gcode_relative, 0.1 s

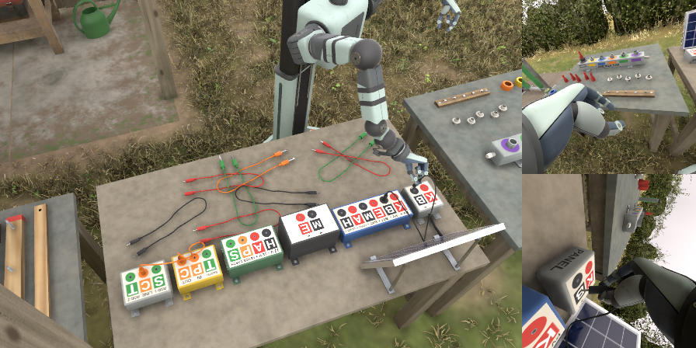R 636 -259 108, 64 -34 -69, 49 87 3, 0, tips 7 29 105, 17 44 106, 6 38 53, -9 36 47. L 345 375 252, 6 -54 -84, -99 -12 0, 14, tips 13 -20 104, 13 -58 105, 6 -37 62, -9 -34 55. Base. Camera 761 -1199 1238, -39 43 -81, 74 67 0

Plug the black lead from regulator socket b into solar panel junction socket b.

T2 G91 G1 X0.0 Y0.0 Z0.0 A0.0 B0.0 C0.0 S14.0
